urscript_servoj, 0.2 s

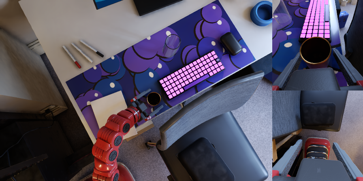R joints 31 37 -33 6 22 -40 46, 592 44 1019, 0 0 -100, 0 -100 0, 80. L joints 52 3 -10 27 17 -27 -44, 595 449 770, 78 10 -62, 13 -99 0, 80. Torso joints 621. Camera 487 407 1887, 5 10 -99, 87 -49 -1
servoj([0.5338, 0.6454, -0.5845, 0.0960, 0.3834, -0.6902, 0.8010]) # right
rq_move(0) # right
servoj([0.9050, 0.0581, -0.1697, 0.4790, 0.2890, -0.4796, -0.7710]) # left
rq_move(0) # left
set_torso([0.621])

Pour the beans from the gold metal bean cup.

servoj([0.9005, 0.0595, -0.1687, 0.4750, 0.2847, -0.4732, -0.7697]) # left
